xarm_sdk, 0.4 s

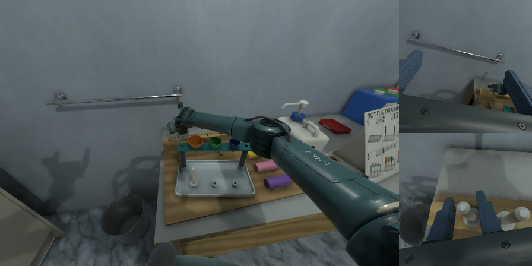R 730 -26 92, 67 20 -72, 30 -95 0, 28. L 323 314 525, 98 -11 -17, -10 -99 7, 110. Base. Head -12 36. Camera 115 -18 513, 79 -17 -59, -21 -98 0
right.set_servo_cartesian([729.9, -26.5, 92.4, 179.7, -44.1, 17.5])
right.set_gripper_position(220)
left.set_servo_cartesian([322.5, 314.4, 525.3, 158.6, -79.7, 15.5])
left.set_gripper_position(850)
base.move(0.0, 0.0, 0.0)
head.move(-11.9, 36.1)

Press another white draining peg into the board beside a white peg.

right.set_servo_cartesian([733.4, -25.5, 84.9, 179.6, -44.3, 17.6])
left.set_servo_cartesian([322.5, 314.5, 525.3, 158.5, -79.7, 15.5])
